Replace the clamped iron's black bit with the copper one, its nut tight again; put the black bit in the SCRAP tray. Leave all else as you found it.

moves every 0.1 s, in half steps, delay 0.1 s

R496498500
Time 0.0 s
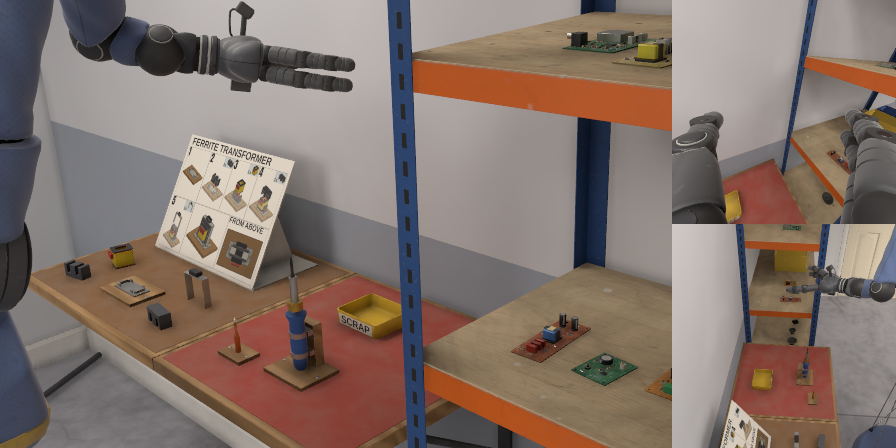C520 R496564596597519517518496402152t500408677i515590678m485590678e422463517

B500504498
B499513494
B497525489
B496536484
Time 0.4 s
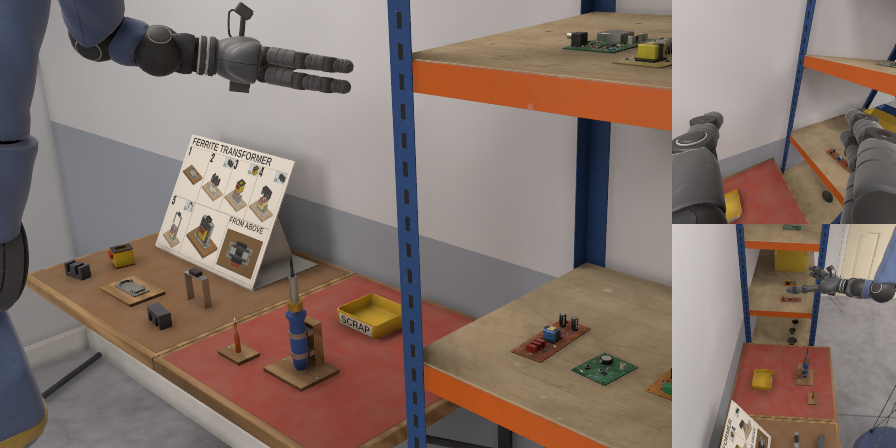C520 R494564596597520515517496401152t500408677i515590678m485590678e420463519

B496546480
B496554476
R500498500 B495559474
B495561473
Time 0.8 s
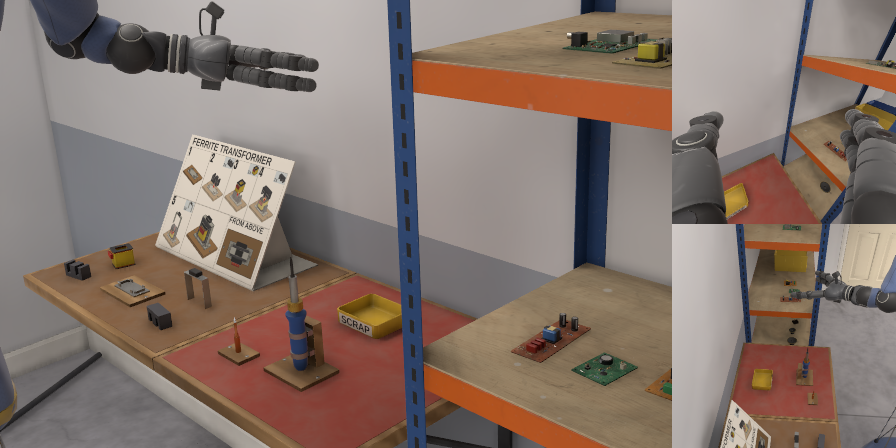C520 R482564601598519509510496401152t500408677i515590678m485590678e405462527

B495561473
B495558474
B496553477
B497545481
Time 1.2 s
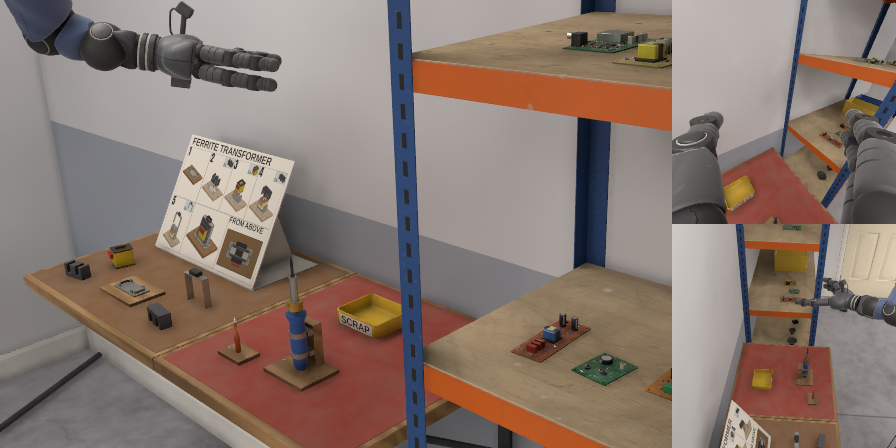C520 R468564607598519501502496400152t500408677i515590678m485590678e386463539

B497535485
B497523490
B499510495
hold
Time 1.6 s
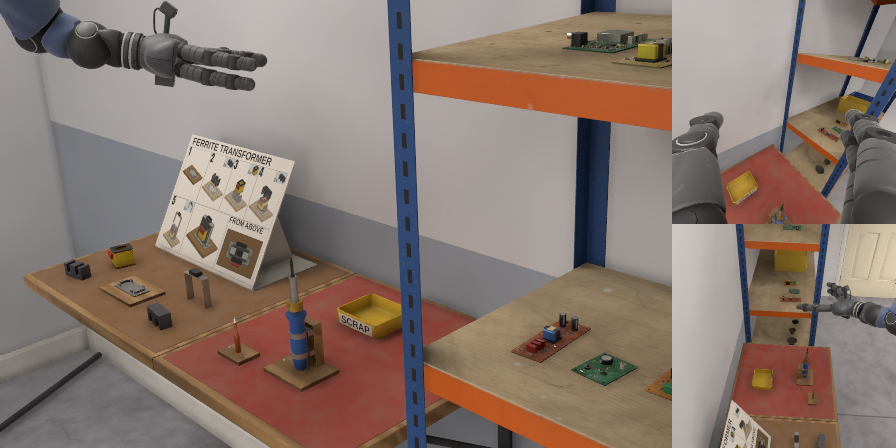C520 R462564611598519497498496400152t500408677i515590678m485590678e375463547

hold
hold
hold
hold
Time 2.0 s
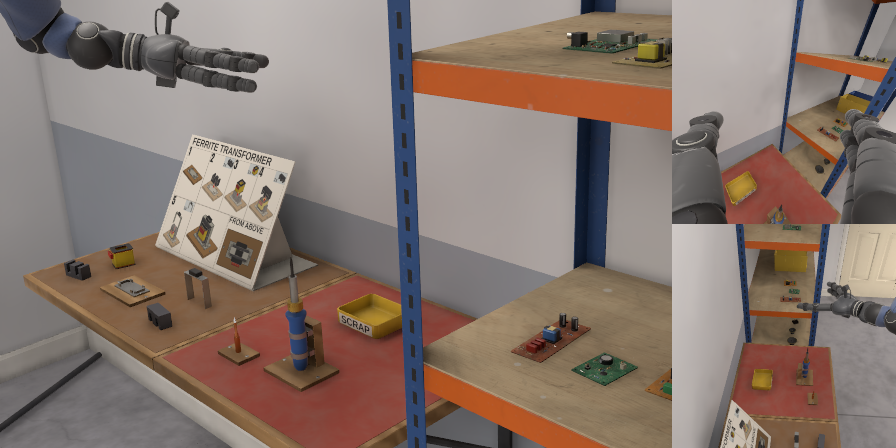C520 R463564609598520497498496400152t500408677i515590678m485590678e375463547

hold
hold
R498510500505506507500t500502500i500498500m500498500e488496510
R500524500510512512500t500511500i500489500m500489500e473494519
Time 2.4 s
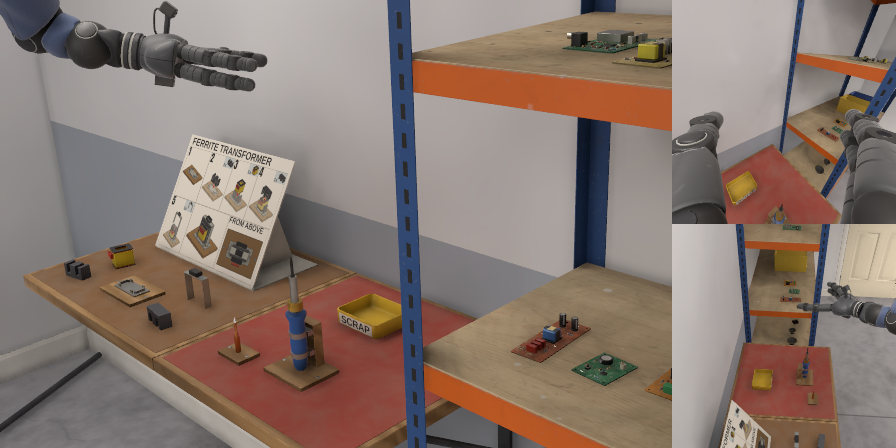C520 R462564610598520496497496400152t500408677i515590678m485590678e375463548

R500532502513516517500t500512500i500488500m500488500e496500511
R502538502516518522500t500510499i500489499m500489499e526508495
R505542497517520524500t500508499i500490499m500490499e539510488
R505542497517520524500t500506500i500489500m500489500e544512485
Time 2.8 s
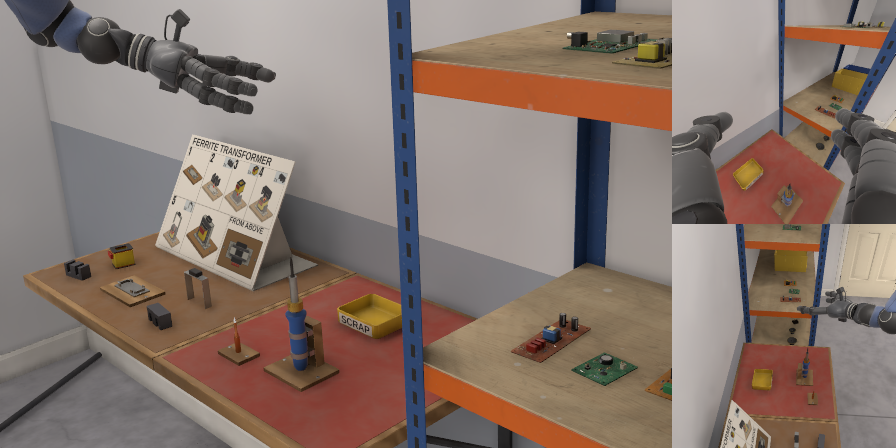C520 R463573610593535487484506401132t500422677i515576678m485576678e373462551

R502542498517520524500t500506500i500488500m500488500e546514483
R502540498518518522500t500507500i500488500m500488500
R502540498518518522500t500507500i500488500m500488500
R504542499517520524500t500508500i500488500m500488500
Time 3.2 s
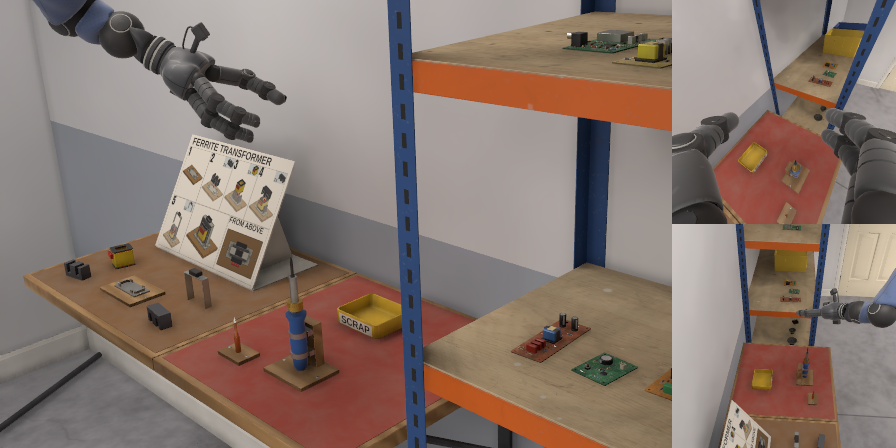C520 R465584609583553480468515407108t500430677i515561678m485561678e382465548

R504542499517520524500t500508500i500488500m500488500e572530470
R505542497515520524500t500509500i500488500m500488500e573534466
R507540497516520522500t500509500i500488500m500488500e564532469
R505540497518518522500t500510500i500488500m500488500e558530467
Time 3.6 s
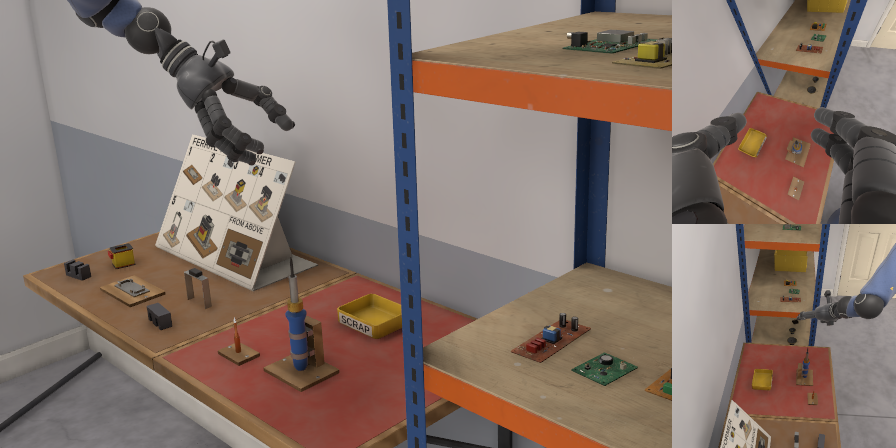C520 R466594608568569475450519415084t500440677i515547678m485547678e396471542

R503540497518518522500t500510500i500489500m500489500e557530465
R505540495518520522500t500511500i500495500m500495500e557536463
R507544497517520524500t500512500i500496500m500496500e557540461
R507542497518518522500t500512500
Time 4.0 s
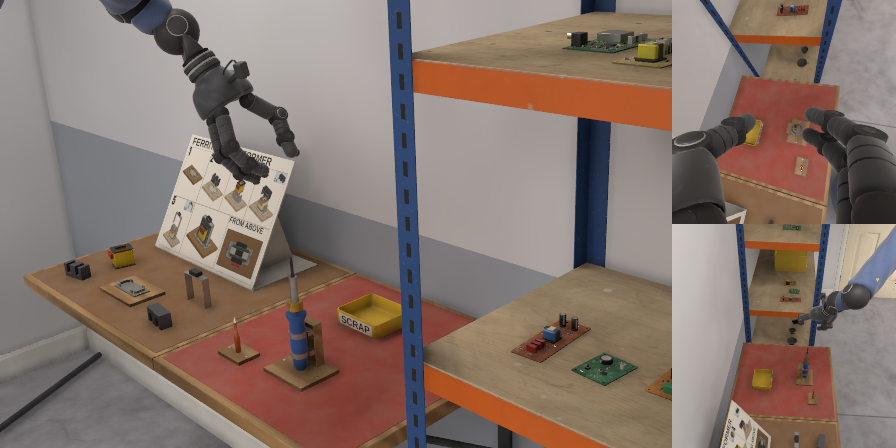C520 R467604607551583477435519427061t500453677i515536678m485536678e407478535

R505542495518518522500t500503499i500497499m500497499
R505540495518520522500t500512498i500489498m500489498
R505542495518520522500t500502500i500499500m500499500e566560449
R505542497518520522500t500512498i500493499m500493499e567564445
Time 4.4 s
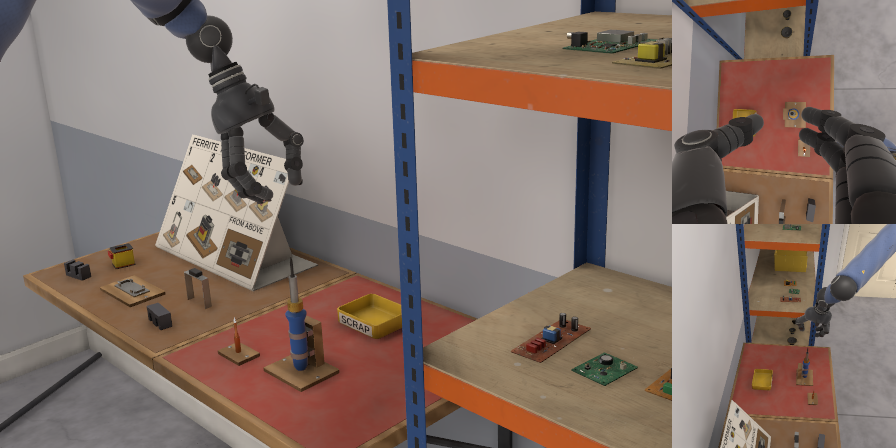C520 R469615606532593482421516440043t500464676i515530677m485530677e419487526

R505544495517518524500t500499501i500505501m500505501e559564445
R507542497518518522500e562576442
R505542495518520522500e567588436
R506542493516518522500e556580440
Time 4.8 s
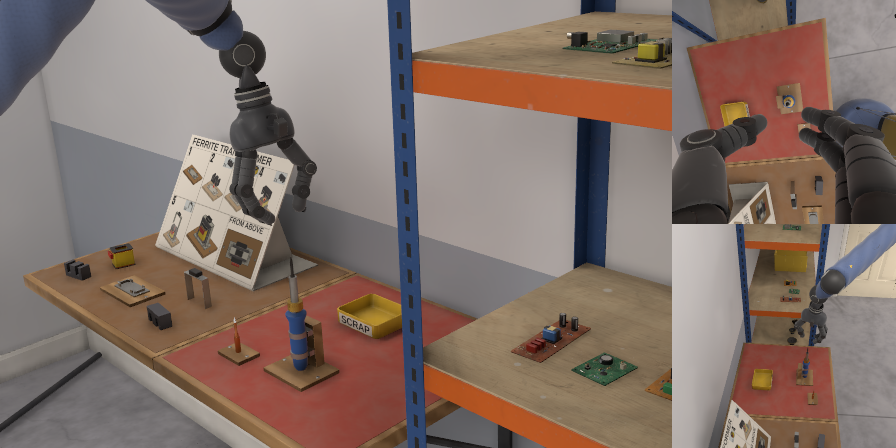C520 R470625605513599491411508454044t500466676i515533678m485533678e433501514

R503534495515514517500
R500524498512512513500
R498510502
R498500502502502502500
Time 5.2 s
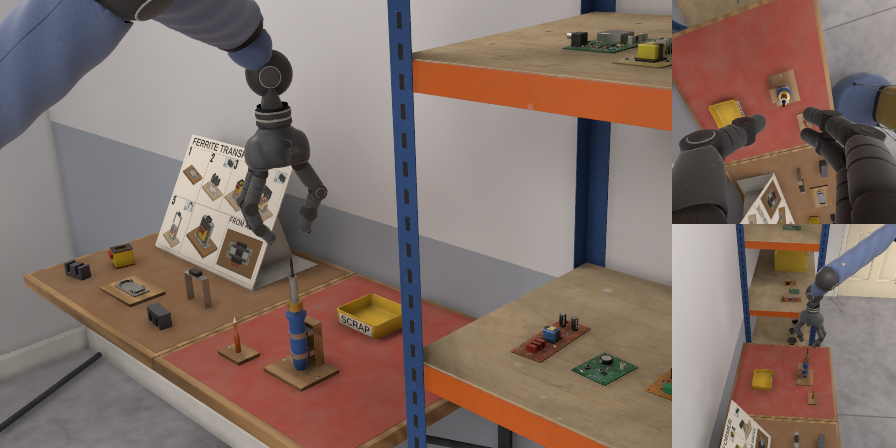C520 R471633604500600500406500465046t500465677i515534678m485534678e441514504

R498496502
hold
hold
hold
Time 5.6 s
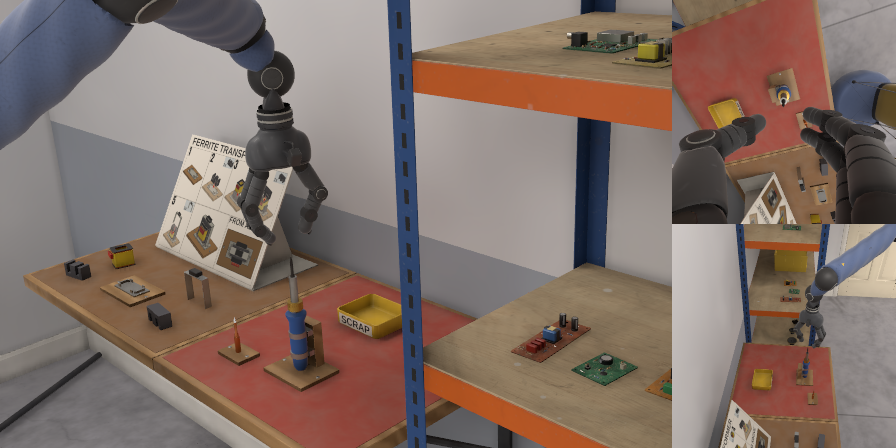C520 R471633604500600500406500465046t500465677i515534678m485534678e442515503

R496496501
R493494503
hold
hold
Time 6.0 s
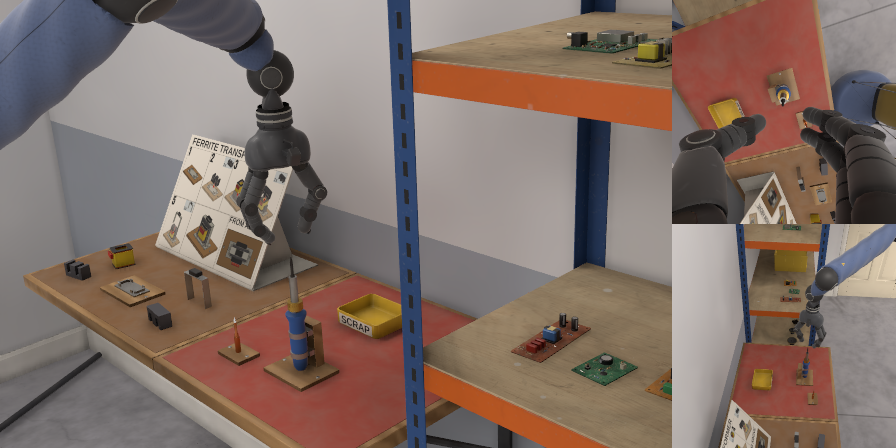C520 R470633605500600500406500465046t500465677i515534678m485534678e442515503

hold
R498516498500540500500
R499534494500580500500e522536492
R499544494500592500500e524540493
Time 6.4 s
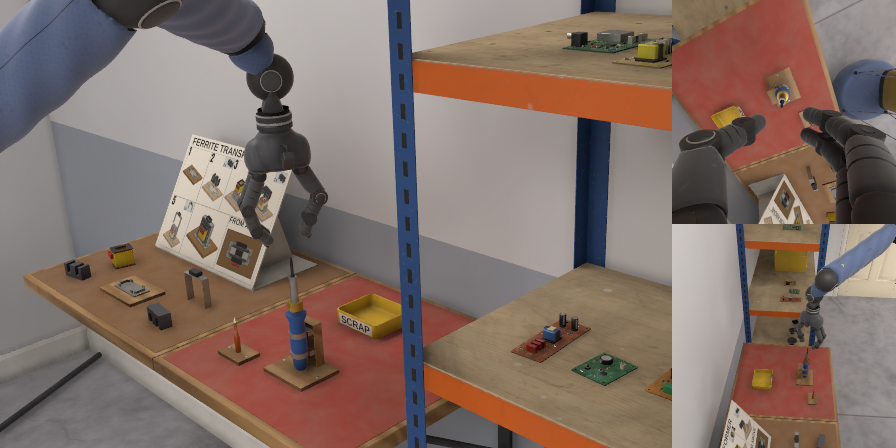C520 R470634604500600500403500477046t500465677i515534678m485534678e443516503

R499546496500592500500e526542493
R498548498502592500500e526544493
R497548497502592500500e526544495
R496546499500592500500e525544497
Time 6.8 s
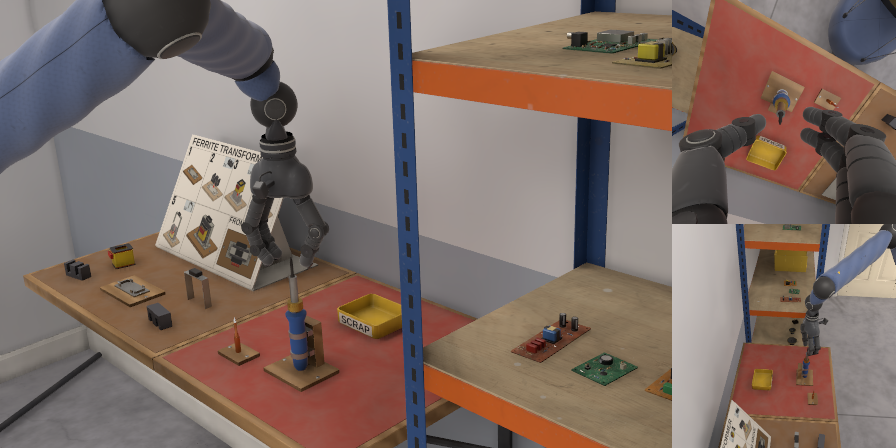C520 R471645603500600500411500546046t500465677i515534678m485534678e448525502

R498542502500592500500e523544499
R498538502500594500500e521542498
R496532499500594500500e519538498
R496526499502592500500e515534495
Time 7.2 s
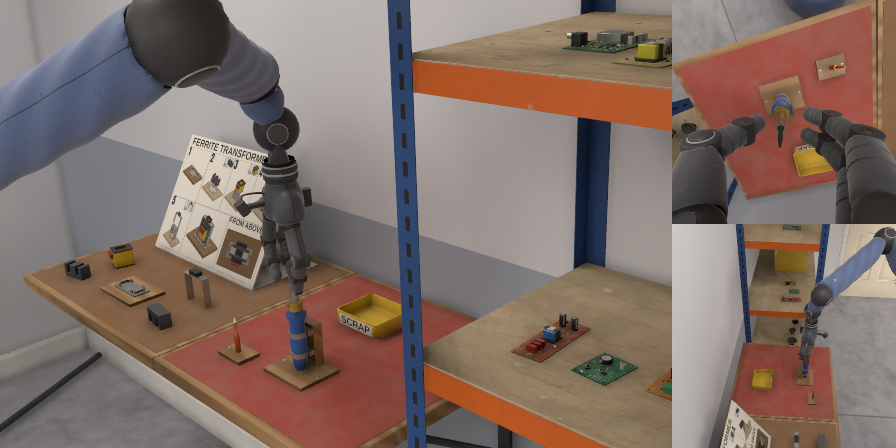C520 R471656603500600500472500596046t500465677i515534678m485534678e452533502

R498522502502592500500e513532495
R498518502500592500500e513530497
R496516501500592500500e513530497
R498516502500592500500e511528494
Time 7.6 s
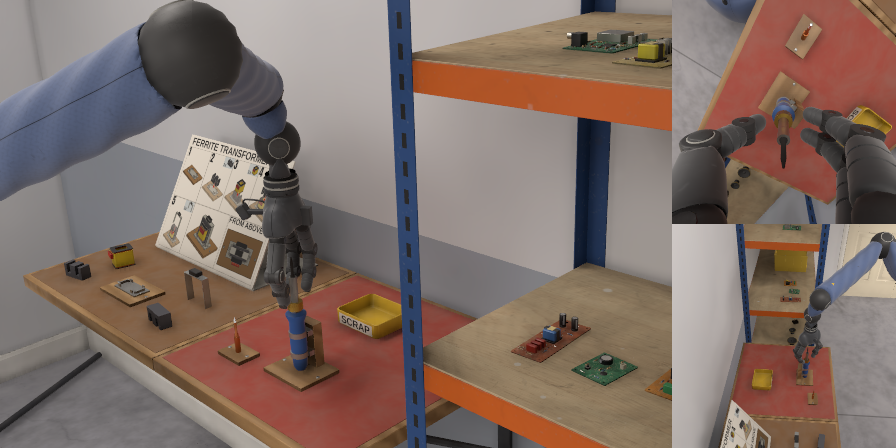C520 R471661603500600500542500591046t500465677i515534678m485534678e455539502

R498518502502594500500e511530494
R498522500502594500500e511532494
R496520499500574500500e511528498
R498508502500536500500e506518501
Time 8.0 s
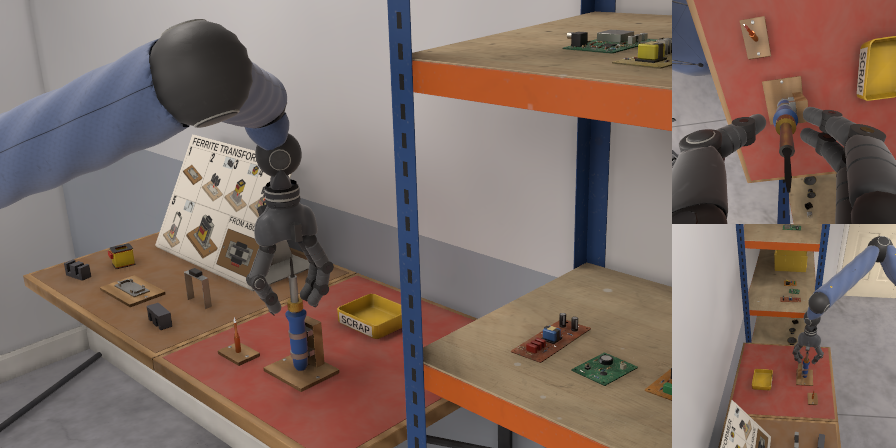C520 R471666603500600500587500549046t500465677i515534678m485534678e458545501

Re502508498
hold
R496498499
hold
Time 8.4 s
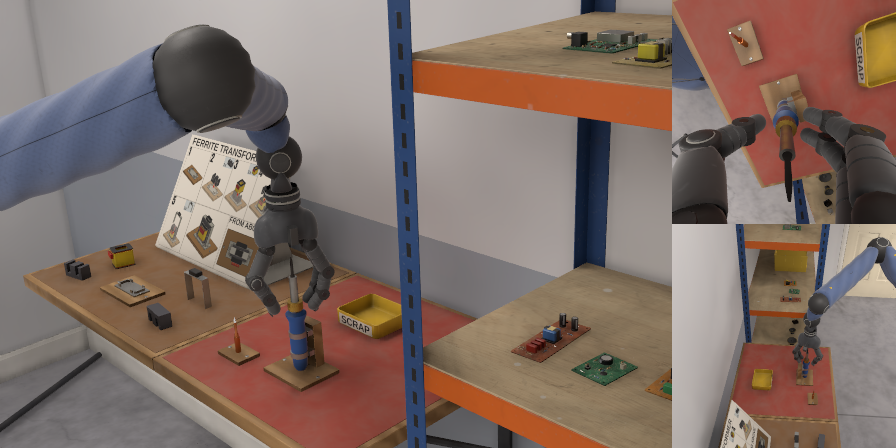C520 R471667603500600500594500534046t500465677i515534678m485534678e458546501

Rt500503500i500497500m500497500
R500496498500502500500t500505500i500495500m500495500
R505494497t500505500
Rt500505500i500495500m500495500
